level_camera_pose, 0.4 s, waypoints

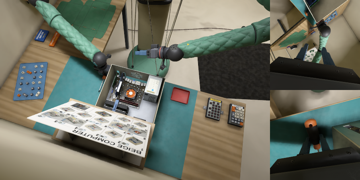R -227 1110 553, 0 100 1, 96 0 -30, 31. L 19 829 550, -87 40 28, -49 -66 -56, 47. Base. Camera 1138, -1 93 36, 100 1 0
R443778388500600501596500470031 L505707388413540528451434444047 B500500500

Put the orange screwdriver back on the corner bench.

R443779388500600500596500470000 L505707388413540528451433444047
